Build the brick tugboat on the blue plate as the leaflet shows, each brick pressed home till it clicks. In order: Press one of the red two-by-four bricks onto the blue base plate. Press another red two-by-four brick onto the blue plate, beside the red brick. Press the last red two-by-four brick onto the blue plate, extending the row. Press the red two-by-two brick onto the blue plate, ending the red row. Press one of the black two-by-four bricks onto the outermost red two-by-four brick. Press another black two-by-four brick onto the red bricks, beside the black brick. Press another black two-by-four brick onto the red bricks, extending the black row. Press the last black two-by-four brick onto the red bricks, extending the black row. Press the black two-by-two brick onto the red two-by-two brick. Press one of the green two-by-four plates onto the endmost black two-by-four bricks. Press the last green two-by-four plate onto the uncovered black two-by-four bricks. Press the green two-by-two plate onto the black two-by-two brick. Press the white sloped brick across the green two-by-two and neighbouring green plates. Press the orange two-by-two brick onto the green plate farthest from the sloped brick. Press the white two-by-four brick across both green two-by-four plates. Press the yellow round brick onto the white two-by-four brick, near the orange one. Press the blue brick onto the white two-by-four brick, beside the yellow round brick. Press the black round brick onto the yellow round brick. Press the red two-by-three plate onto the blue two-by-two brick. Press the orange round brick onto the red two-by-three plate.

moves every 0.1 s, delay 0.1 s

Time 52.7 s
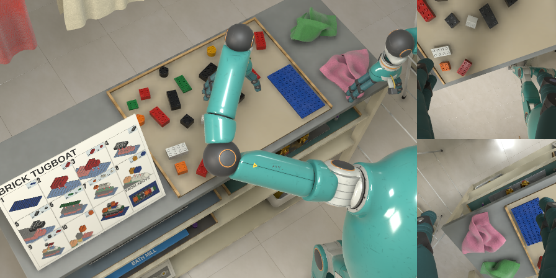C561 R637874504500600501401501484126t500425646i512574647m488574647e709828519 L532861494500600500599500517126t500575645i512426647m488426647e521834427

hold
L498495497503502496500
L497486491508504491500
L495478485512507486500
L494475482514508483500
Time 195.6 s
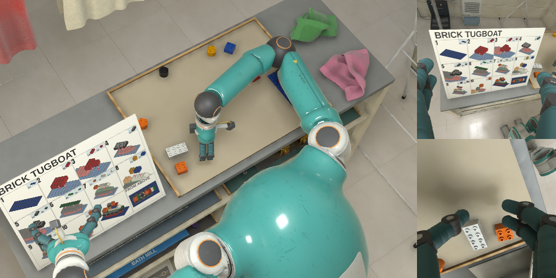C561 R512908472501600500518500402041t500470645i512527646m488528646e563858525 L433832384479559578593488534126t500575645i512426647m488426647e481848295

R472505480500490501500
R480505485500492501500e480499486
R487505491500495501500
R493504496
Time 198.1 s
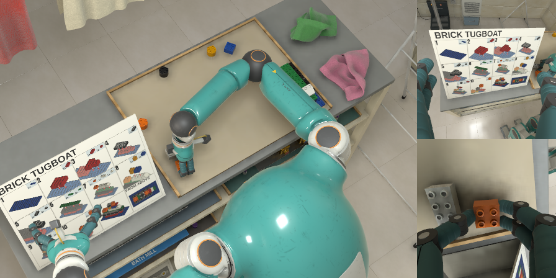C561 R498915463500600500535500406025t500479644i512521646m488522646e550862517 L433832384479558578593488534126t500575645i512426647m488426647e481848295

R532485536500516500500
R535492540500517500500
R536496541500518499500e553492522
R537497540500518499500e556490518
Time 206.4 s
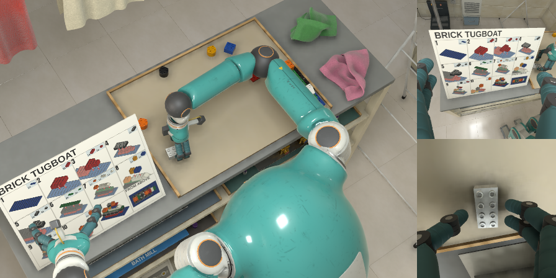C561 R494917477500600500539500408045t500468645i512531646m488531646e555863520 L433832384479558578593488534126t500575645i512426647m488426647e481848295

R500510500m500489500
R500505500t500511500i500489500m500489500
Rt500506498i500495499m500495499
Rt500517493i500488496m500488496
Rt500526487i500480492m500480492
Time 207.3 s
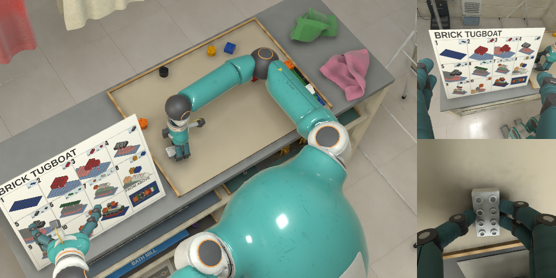C561 R494917477500600500539500408025t500479645i512521646m488521646e556863520 L433832384479559578593488534126t500575645i512426647m488426647e481848295

R526474517500513500500
R536481524500516500500
R541489528500517499500e546490520
R542494529500518499500e550490518
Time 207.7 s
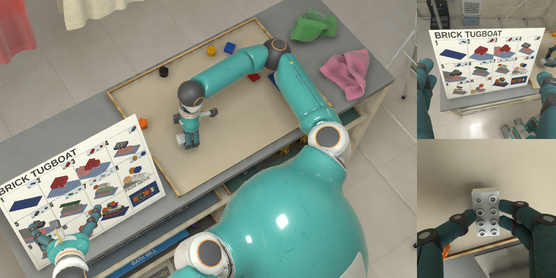C561 R507907485500600500521500402025t500479645i512521646m488521646e571858527 L433832384479558578593488534126t500575645i512426647m488426647e481848295

R542494529500519500500
R543495529500518499500
R543494529500518499500
R543495529499518500500
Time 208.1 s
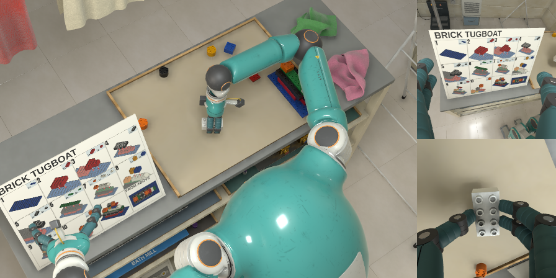C561 R525905497500600500494500400025t500479645i512521646m488521646e594854531 L433832384479558578593488534126t500575645i512426647m488426647e481848295

R542495529500518500500
R543495529500518499500
R543495528500518499500
R542494528500518500500
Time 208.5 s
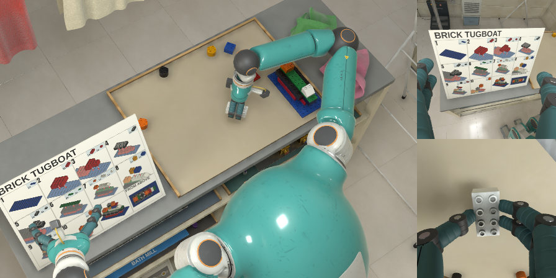C561 R542903507500600500470500404025t500479645i512521646m488521646e613849529 L433832384479558578593488534126t500575645i512426647m488426647e481848295

R542494528500518500500
R543494529500518499500
R542494529500518499500
R542494529500518500500
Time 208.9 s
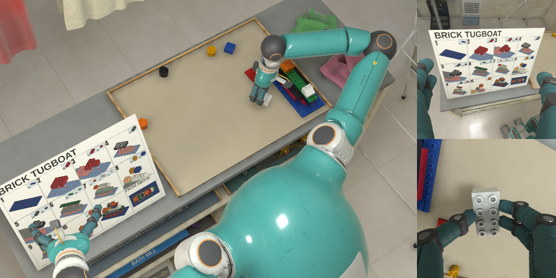C561 R561901518500600500446500416025t500479645i512521646m488521646e636839518 L433832384479558578593488534126t500575645i512426647m488426647e481848295

R542495529500517500500
R540495527500516500500
R536496525501515500500e519486476
R530498521501513499500
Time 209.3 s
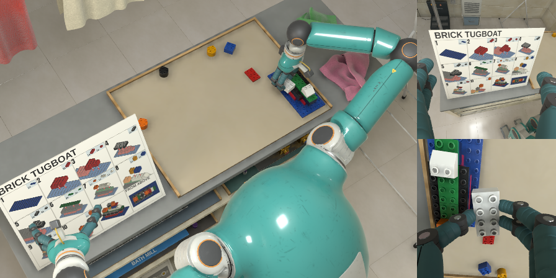C561 R581898531500600500424499435025t500479645i512521646m488521646e651828501 L433832384479558578593488534126t500575645i512426647m488426647e481848295

R524501516500510499500
R516505510500507499500
R508506506
R503505503
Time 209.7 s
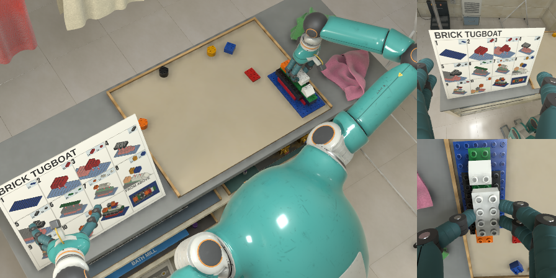C561 R590899536500600500417500445025t500479645i512521646m488521646e653826498 L433832384479558578593488534126t500575645i512426647m488426647e481848295

R501502501500500500500
hold
hold
R500505500
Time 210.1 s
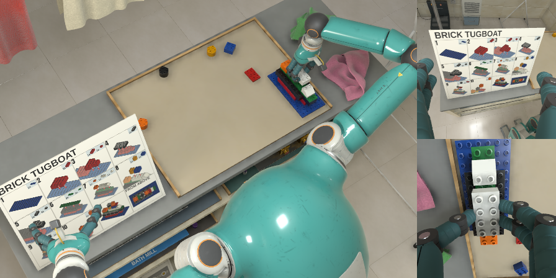C561 R591900537500600500416500445025t500479645i512521646m488521646e653826498 L433832384479558578593488534126t500575645i512426647m488426647e481848295

R500510500500500501500
R500514500t500526488i500477491
R501514500
R501510499
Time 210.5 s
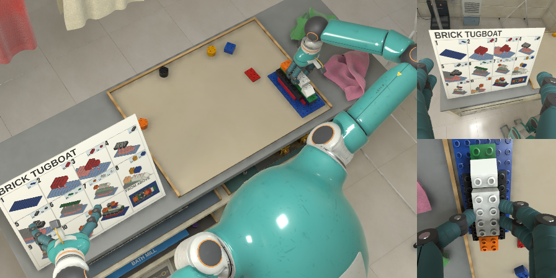C561 R591905537499600500416499445025t500479645i512521646m488521646e652826498 L433832384479558578593488534126t500575645i512426647m488426647e481848295

R500506499
hold
hold
hold
R500506500499500501500
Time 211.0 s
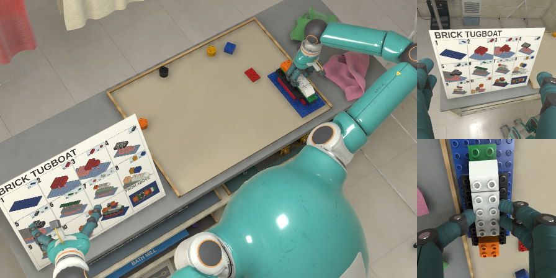C561 R591906537499600500416500445025t500479645i512521646m488521646e652826498 L433832384479558578593488534126t500575645i512426647m488426647e481848295

R500511501498500502500
R500514501
R500517501499500501500t500527487i500478492m500479492
R500516500
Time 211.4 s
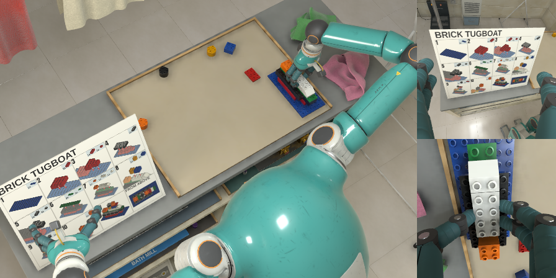C561 R591907537497600499416497446025t500479644i512521646m488521646e652826498 L433832383479558578593488534126t500575645i512426647m488426647e481848295

R500516500
hold
hold
R500506500t500514495i500489497m500489497
R500498500t500500501i500499500m500499500
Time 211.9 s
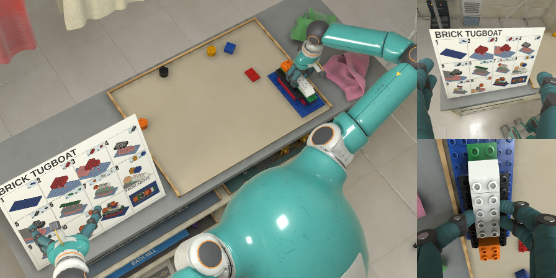C561 R592907537497600499416497446026t500479644i512521646m488522646e652826498 L433832383479558578593488534126t500575645i512426647m488426647e481848295

R500497500t500499500i500501500m500501500
Rt500498500i500502500m500502500
Rt500499499
hold
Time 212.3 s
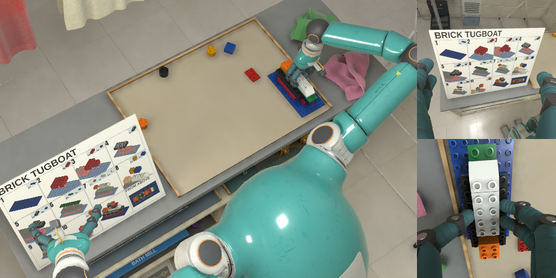C561 R591907537497600499416497446031t500476644i512524646m488524646e653826498 L433832384479558578593488534126t500575645i512426647m488426647e481848295

R500498501t500497500i500504500m500503500
R498489501t500493501i500507500m500506500
R493480503m500506500
R480481509500501500500t500495501
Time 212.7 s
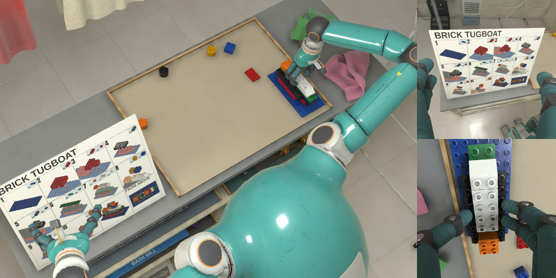C561 R591903537497600499416497446039t500472644i512528646m488528646e653826498 L433832384479558578593488534126t500575645i512426647m488426647e481848295

R467487515499502500500t500497501m500503501
R458496519499503499500
R454503520500503499500i500501500
R454507520501503500500
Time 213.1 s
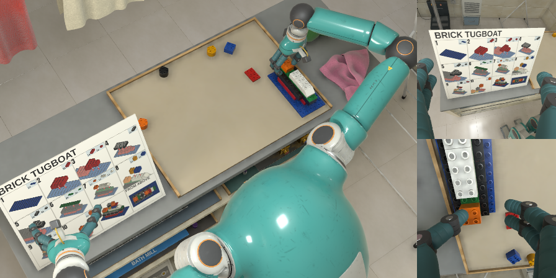C561 R577899544498600498414497448046t500468645i512531646m488532647e646832508 L433832384479559578593488534126t500575645i512426647m488426647e481848295

R454506521501503500500
R454506521500503499500e455525527
R454507521500504499500e453520522
R454507520501503500500
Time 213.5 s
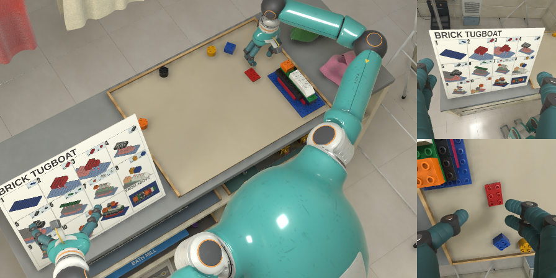C561 R555902556499600498412498453047t500468645i512531646m488532647e623847525 L433832384479559578593488534126t500575645i512426647m488426647e481848295

R454507520501503500500
R454506521501503500500
R455507520501503499500
R457507519501503499500
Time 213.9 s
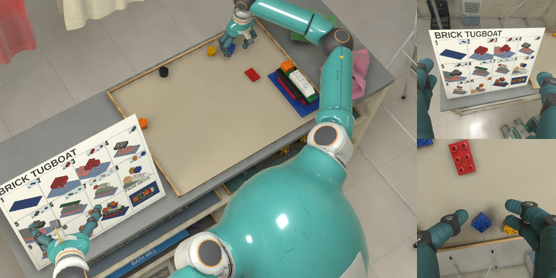C561 R538904564499600499410499457047t500468645i512531646m488532647e607852530 L433832384479559578593488534126t500575645i512426647m488426647e481848295

R461508517501503500500
R469509515501502500500
R476511512501502500500
R486512507
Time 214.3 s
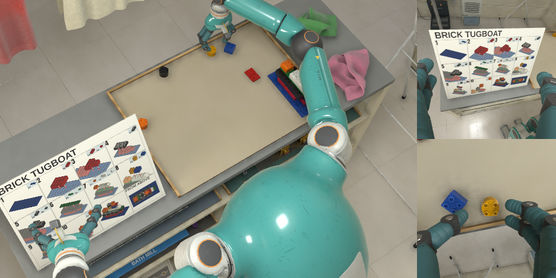C561 R522909572500600499408500460047t500468645i512531646m488532647e583856530 L433832384479559578593488534126t500575645i512426647m488426647e481848295

R494511503
R499507502
hold
hold
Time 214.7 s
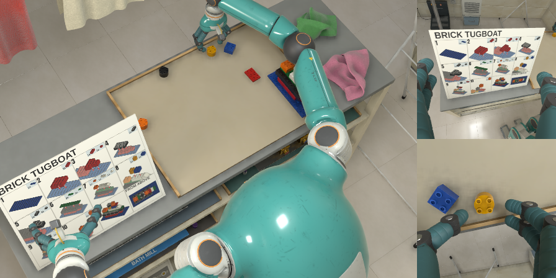C561 R520912573500600500408500461047t500468645i512531646m488532647e581858530 L433832384479558578593488534126t500575645i512426647m488426647e481848295

hold
R502504500
R504510501
R504515501e505504501
R501517500t500504500i500497501m500495500e503504500
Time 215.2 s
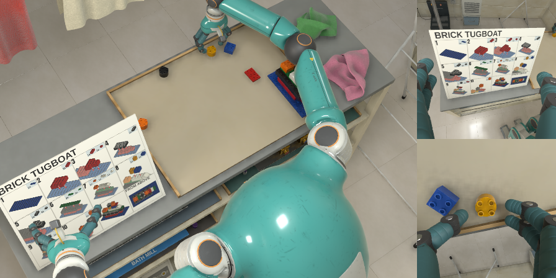C561 R521914573500600500408500461047t500468645i512531646m488532647e582859530 L433832384479558578593488534126t500575645i512426647m488426647e481848295

R500514500t500512500i500489501m500487500
R500511500t500512500i500488500
Rt500512500i500487500m500487500
Rt500504499i500496499m500496499
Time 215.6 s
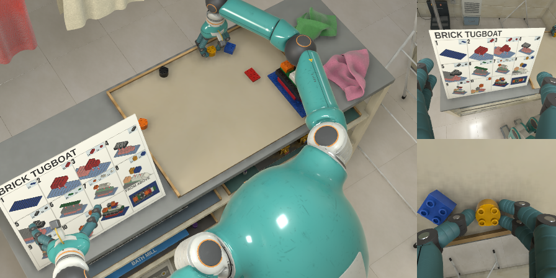C561 R521920573500600500408500461025t500478646i512521647m488521647e582861530 L433832384479558578593488534126t500575645i512426647m488426647e481848295

Rt500512495i500491497m500491496
R500501500t500521490i500485493m500484493
Rt500525488i500482492m500481492
Ri500481493
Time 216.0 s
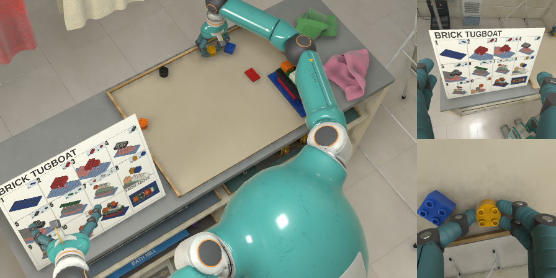C561 R521920573500600500408500461022t500480645i512520646m488520646e582861530 L433832384479558578593488534126t500575645i512426647m488426647e481848295

R501494500t500525488i500480492m500479492
R502482499i500479492m500478492
R511473495500499500500t500526488
R526471489500498500500t500526487m500478491
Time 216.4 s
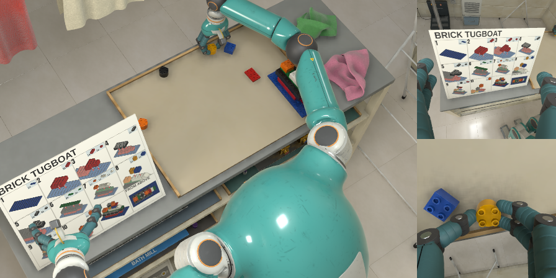C561 R523914572500600500408500460022t500481645i512520646m488519646e585858530 L433832384479558578593488534126t500575645i512426647m488426647e481848295

R539476484500497500500i500478492
R546483480500496500500
R549489478499496500500e559485496
R550491478499496500500
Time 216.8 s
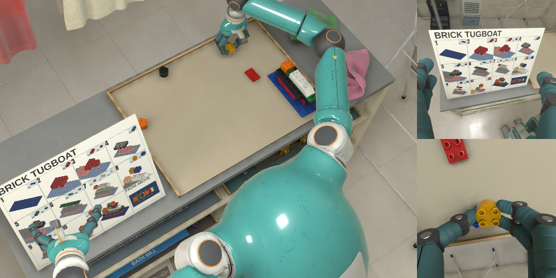C561 R539906565500600501410500456022t500481644i512520646m488519646e602854531 L433832384479558578593488534126t500575645i512426647m488426647e481848295

R550491478499497500500
R550490479499497500500
R550491479499496500500
R550491478499496499500
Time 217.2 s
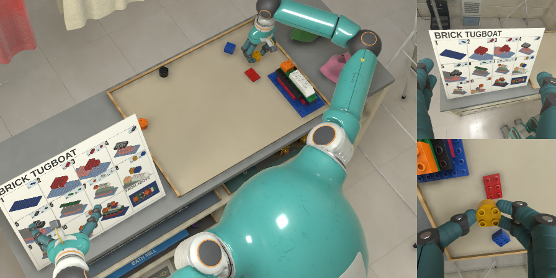C561 R559902555499600500412499452022t500481644i512520646m488519646e625846525 L433832384479558578593488534126t500575645i512426647m488426647e481848295

R549491478499496499500
R546492480499497500500
R541493482499497500500
R534496485
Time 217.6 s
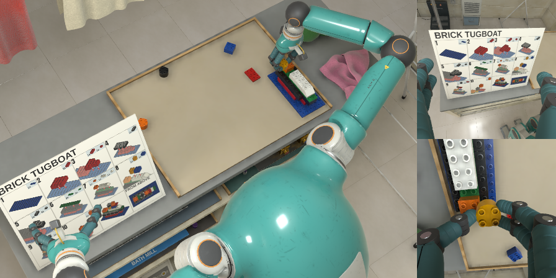C561 R581898544499600500415499447022t500481644i512520646m488519646e646832507 L433832384479558578593488534126t500575645i512426647m488426647e481848295

R525500489499498500500
R516505494
R508506497
R503503499
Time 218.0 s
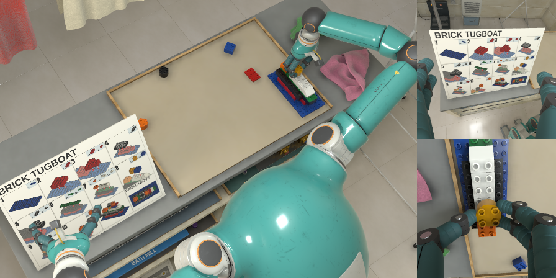C561 R589899540499600499416499445022t500481644i512520646m488519646e651827501 L433832384479558578593488534126t500575645i512426647m488426647e481848295

hold
hold
R500502502499500500500
R500504503
R500505502499500500500
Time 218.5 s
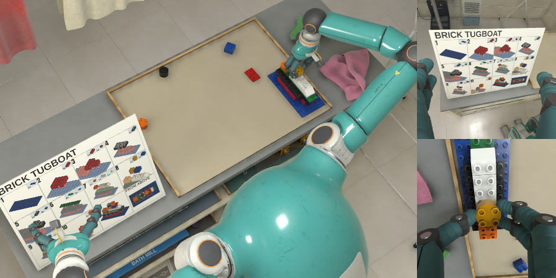C561 R589900540499600498416498445022t500481644i512520646m488519646e651827500 L433832384479558578593488534126t500575645i512426647m488426647e481848295

R500504501
R500503500
R500503500
hold
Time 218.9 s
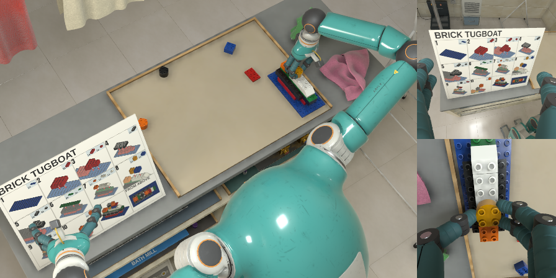C561 R589902541499600497416498445022t500481644i512520646m488519646e650827501 L433832384479558578593488534126t500575645i512426647m488426647e481848295

R500501500
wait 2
R500504500500500501500
R501507500499500502500
R501509500
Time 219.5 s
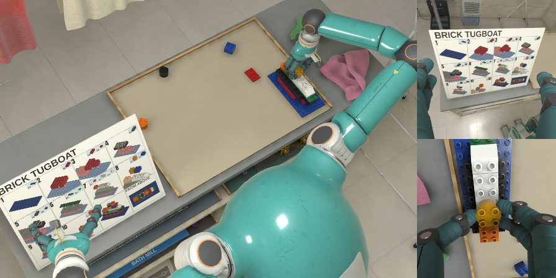C561 R589902541499600498416497445022t500481644i512520646m488519646e650827501 L433832384479558578593488534126t500575645i512426647m488426647e481848295

R500510501499500501500
R500509500
R500509500499500500500
hold
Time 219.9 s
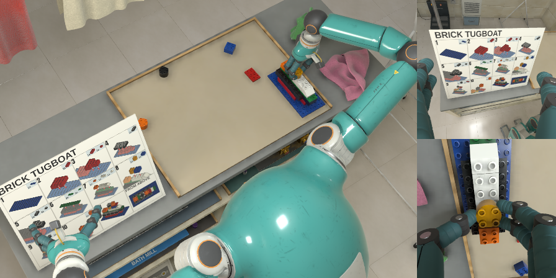C561 R589903541496600497416495445022t500481644i512520646m488519646e651827501 L433832383479558578593488534126t500575645i512426647m488426647e481848295

hold
R500504500t500514495i500489496m500488496
R500500500t500500501i500499500m500499500
R500499500t500499500i500501500m500501500
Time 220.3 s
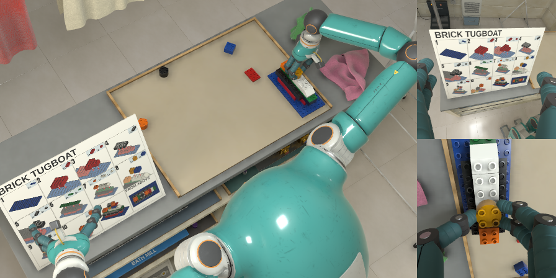C561 R590903541496600496416495445022t500481644i512520646m488520646e651827501 L433832383479558578593488534126t500575645i512426647m488426647e481848295

Rt500498500i500502500m500502500
Rt500497500i500503500m500503500
Rt500497500i500503500m500503500
hold
Rt500498500i500502500m500502500
R500498500t500496501i500504500m500504500
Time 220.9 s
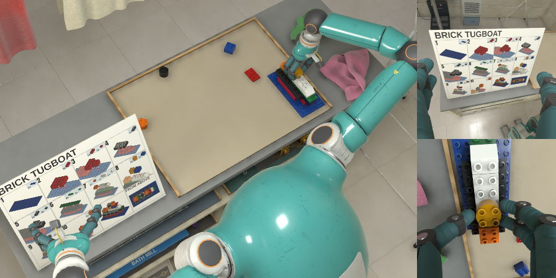C561 R590903541497600496416495445032t500476645i512525647m488525647e651827501 L433832384479558578593488534126t500575645i512426647m488426647e481848295

R498489502500499500500t500493501i500506500m500507500
R493480505500498500500t500493501
R479484513500494500500t500495500
R466495521501489499500
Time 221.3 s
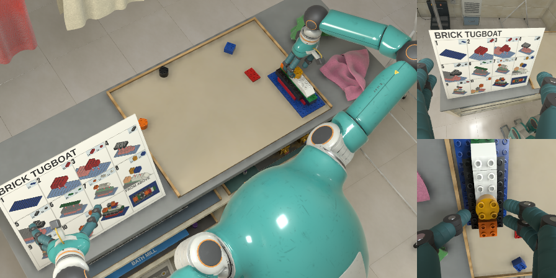C561 R588898542497600496417495444043t500470646i512530647m488530647e650827501 L433832384479558578593488534126t500575645i512426647m488426647e481848295

R458505526501486499500
R456511528501486500500e461529536
R456513528501486500500e459528531
R456513527502485500500e456527527
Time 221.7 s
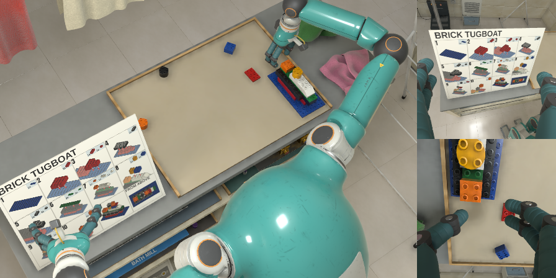C561 R573899553498600496429496430047t500467645i512531647m488532647e638839517 L433832384479559578593488534126t500575645i512426647m488426647e481848295

R457515527502486499500e454525522
R456514527502486500500
R458514526502486500500
R462513524502487500500
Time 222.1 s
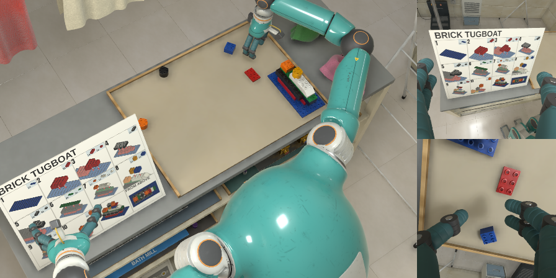C561 R554905565499600497445497416047t500467645i512531647m488532647e618850528 L433832384479559578593488534126t500575645i512426647m488426647e481848295

R467511521502489500500
R474510517502491500500
R482508512502494500500
R489507508502497501500
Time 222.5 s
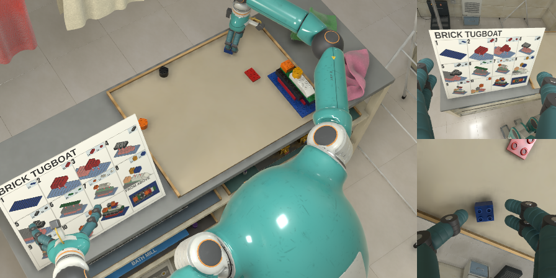C561 R540909575500600499460499408047t500467645i512531647m488532647e599856531 L433832384479559578593488534126t500575645i512426647m488426647e481848295

R495504504501499501500
hold
hold
R500505500500499500500
